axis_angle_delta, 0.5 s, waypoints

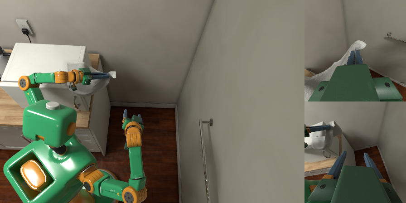R 380 -82 1358, 48 59 -65, 53 -79 -32, 57. L 437 185 1334, 85 -27 -46, -24 -96 12, 4. Camera 101 -410 2286, 37 30 -88, 71 -70 7

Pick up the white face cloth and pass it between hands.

right position: 2.1 0.4 0.6; rotation: 0.54 -0.72 0.44 20.7; gripper: 5.1
left position: 0.3 -11.0 0.9; rotation: 0.00 -0.44 -0.90 22.8; gripper: 0.2
